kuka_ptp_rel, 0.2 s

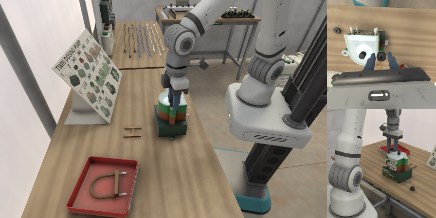R joints -37 15 113 -1 52 -168, 424 275 163, 1 -1 -100, -43 91 -1, 35. Torso joints 484. Base. Camera 388 801 575, 10 -76 -64, -99 -16 3

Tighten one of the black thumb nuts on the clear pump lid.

PTP_REL {A1 -0.11, A2 -0.06, A3 0.11, A4 0.00, A5 -0.05, A6 -0.01}
GRIP(17.4)
